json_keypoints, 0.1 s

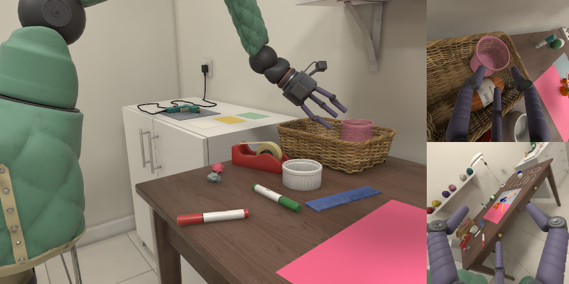R 427 -89 317, 56 83 -9, 82 -56 -10, 102. L 188 813 126, 59 51 -63, 72 1 69, 52. Camera 773 74 321, -82 50 -27, 53 85 -4
{"right": {"points": [360.1, -188.0, 327.8, 376.9, -54.6, 323.4, 476.9, -123.3, 310.7]}, "left": {"points": [116.8, 752.0, 201.4, 213.6, 813.5, 151.1, 161.8, 812.6, 101.6]}}

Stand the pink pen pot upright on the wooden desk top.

{"right": {"points": [360.1, -187.9, 327.7, 376.9, -54.4, 323.4, 476.8, -123.2, 310.8]}, "left": {"points": [149.9, 762.4, 189.7, 246.7, 823.9, 139.5, 195.0, 823.1, 89.9]}}
